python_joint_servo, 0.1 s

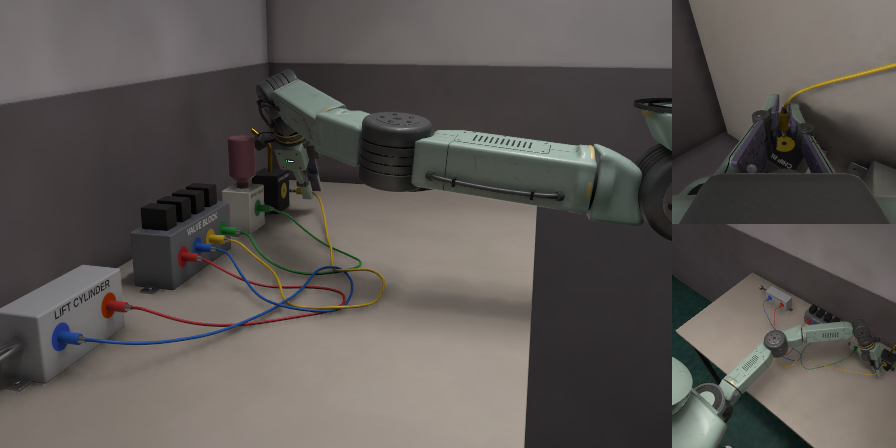R joints -4 94 84 55 67 71 -47, 837 -405 53, -1 -58 -82, 1 82 -58, 12. Torso joints 579. Base. Camera 408 936 380, 26 -93 -28, -96 -27 0
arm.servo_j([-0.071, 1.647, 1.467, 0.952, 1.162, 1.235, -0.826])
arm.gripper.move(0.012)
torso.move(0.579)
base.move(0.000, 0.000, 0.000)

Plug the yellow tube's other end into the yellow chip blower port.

arm.servo_j([-0.060, 1.646, 1.466, 0.925, 1.160, 1.242, -0.810])
arm.gripper.move(0.000)
